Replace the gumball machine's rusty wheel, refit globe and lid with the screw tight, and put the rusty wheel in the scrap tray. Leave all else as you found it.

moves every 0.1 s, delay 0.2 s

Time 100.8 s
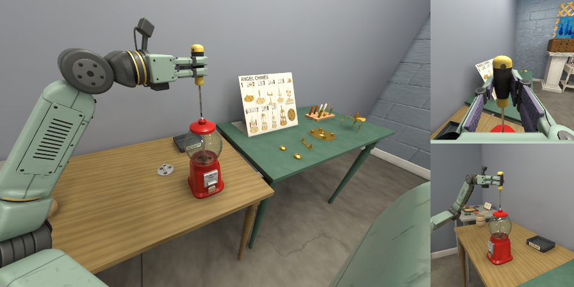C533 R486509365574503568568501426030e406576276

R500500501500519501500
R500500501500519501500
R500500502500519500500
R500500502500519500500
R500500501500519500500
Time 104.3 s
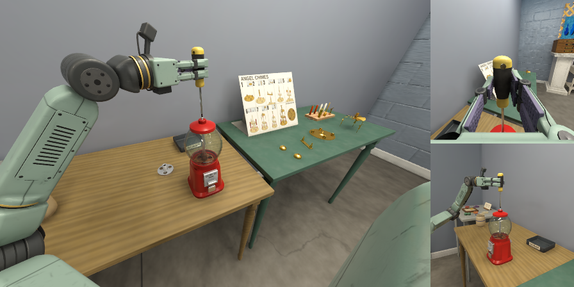C533 R487510365565501576576502435030e405576273

R501502499498479501500
R501502500498479501500
R502502500498479500500
R502502500499479500500
R501502499499480500500e513470508
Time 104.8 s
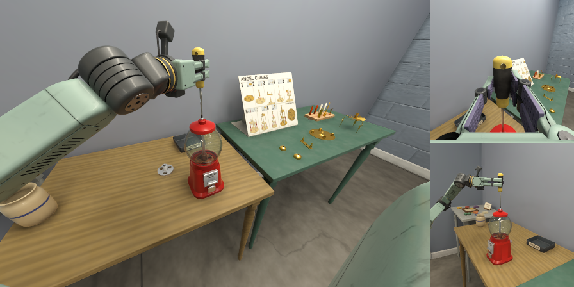C533 R487511364533502594594502467030e405555258

R501502499499487500500
hold
hold
R500500501499500500500
R500498501
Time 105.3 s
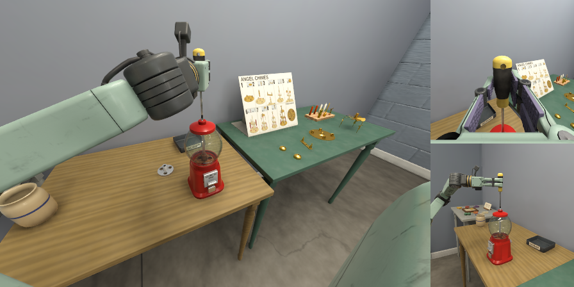C533 R488511364511501599599502489030e410544259

R499490500499500501500e501502508
R495486500498501502500e500507513
R479498504494501507500e496510501
R463515508491500511500e491513486
R454528508491499512500
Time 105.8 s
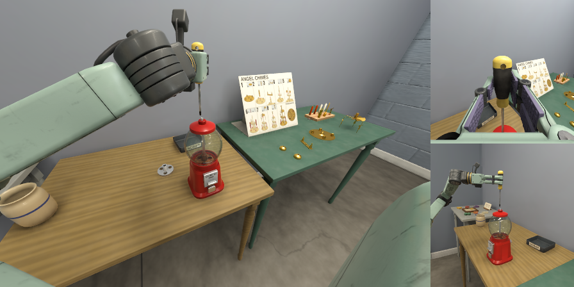C533 R486507364512505599599504488030e410545262

R456535508491499511500
R458540508490498509500
R461541508489498508500
R464543507488498506500
R466545506487498505500
